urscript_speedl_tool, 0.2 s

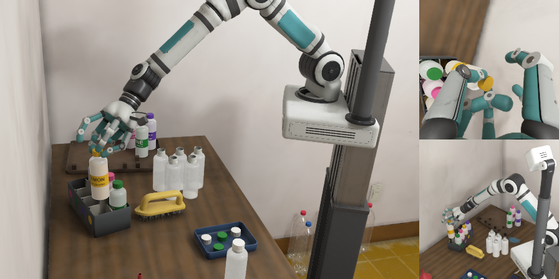R -271 583 1178, -44 67 -59, -90 -33 30, 50, tips 0 -19 145, 55 -17 147, 34 46 146, -15 17 148, 20 7 93. Base. Camera 854, 3 41 91, 100 -6 0

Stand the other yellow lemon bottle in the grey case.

speedl(in_tool([-0.075, -0.036, 0.076, 0.00, 0.00, 0.00]), a=5)
rq_move(199)
set_thumb([0.000, 0.000, 0.000])
set_index([0.000, 0.000, 0.000])
set_middle([0.000, 0.000, 0.000])
set_ring([0.000, 0.000, 0.000])
set_little([0.000, 0.000, 0.000])
set_base([0.000, 0.000, 0.00])
